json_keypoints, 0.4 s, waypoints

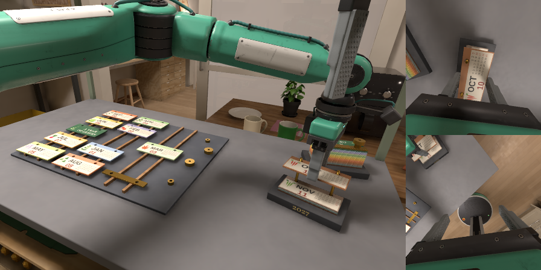R 498 -60 334, 0 0 -100, 0 -100 0, 110. L 727 124 99, 0 0 -100, -94 -35 0, 57. Base. Camera 269 -131 387, 48 76 -43, 86 -51 4
{"right": {"points": [497.8, -60.4, 454.2, 497.6, 4.6, 334.1, 497.5, -125.4, 334.2]}, "left": {"points": [727.5, 124.3, 219.1, 691.1, 110.6, 99.2, 763.2, 137.7, 98.9]}, "base": [0.0, 0.0, 0.000]}

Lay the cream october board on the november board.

{"right": {"points": [497.6, -60.2, 454.2, 497.5, 4.6, 334.1, 497.5, -125.4, 334.3]}, "left": {"points": [727.2, 124.9, 197.0, 695.9, 113.1, 77.2, 757.7, 136.2, 76.9]}, "base": [0.1, 0.0, 0.000]}
